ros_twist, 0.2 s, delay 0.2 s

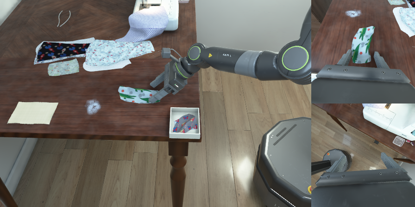R 619 0 995, 1 43 -90, 98 -16 -6, 110. L 422 622 770, 50 52 -69, 72 -69 0, 69. Camera -194 1112 1464, 56 -45 -69, -66 -75 -4

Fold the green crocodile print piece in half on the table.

right_twist: {linear: {x: 0.000, y: 0.000, z: 0.000}, angular: {x: 0.00, y: 0.00, z: 0.00}}
right_gripper: {position: 0.110}
left_twist: {linear: {x: 0.001, y: 0.000, z: -0.005}, angular: {x: 0.00, y: 0.00, z: 0.00}}
left_gripper: {position: 0.050}
